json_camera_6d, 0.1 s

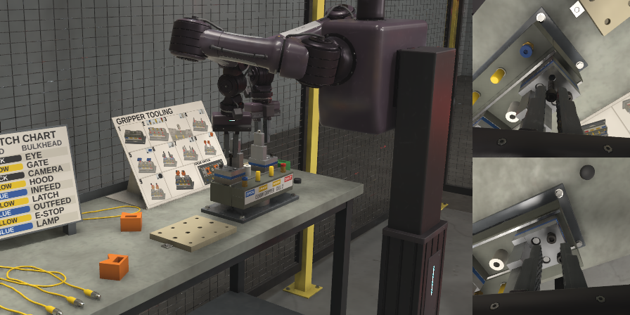R 85 -57 2122, 3 98 18, 83 -13 54, 20. L -16 -12 1939, -2 94 33, -99 1 -11, 12. Base. Camera 657, 1 -97 -25
{"right": {"position": [0.085, -0.057, 2.122], "rotation": [-0.557, -0.135, 0.820, 0.830, -0.129, 0.543], "gripper": 0.020}, "left": {"position": [-0.016, -0.012, 1.939], "rotation": [0.108, 0.335, -0.936, -0.994, 0.014, -0.110], "gripper": 0.012}, "base": [0.000, 0.000, 0.000]}

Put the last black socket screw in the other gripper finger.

{"right": {"position": [0.085, -0.058, 2.122], "rotation": [-0.557, -0.136, 0.820, 0.830, -0.130, 0.542], "gripper": 0.020}, "left": {"position": [-0.017, -0.010, 1.939], "rotation": [0.108, 0.335, -0.936, -0.994, 0.014, -0.110], "gripper": 0.000}, "base": [0.000, 0.000, 0.000]}
